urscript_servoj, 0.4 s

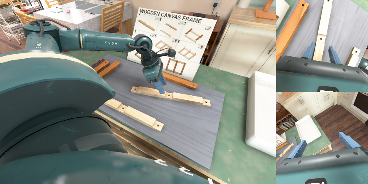R joints 22 102 27 125 -80 83 43, 376 -346 1287, 76 3 -65, -1 -100 -6, 110. L joints 71 81 -82 110 -82 57 -31, 436 323 931, 26 -39 -88, -82 -57 1, 46. Torso joints 409. Base. Head 51 46. Camera 81 62 1338, 44 54 -72, 77 -64 0
servoj([0.3920, 1.7766, 0.4793, 2.1895, -1.4025, 1.4412, 0.7531]) # right
rq_move(0) # right
servoj([1.2320, 1.4171, -1.4226, 1.9266, -1.4316, 0.9873, -0.5359]) # left
rq_move(148) # left
set_torso([0.409])
set_base([0.000, 0.000, 0.0000])
set_head([0.8822, 0.7988])

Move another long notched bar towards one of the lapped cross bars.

servoj([1.2176, 1.3999, -1.4316, 1.9142, -1.4537, 0.9608, -0.5211]) # left
rq_move(146) # left
set_base([0.000, 0.000, 0.0001])
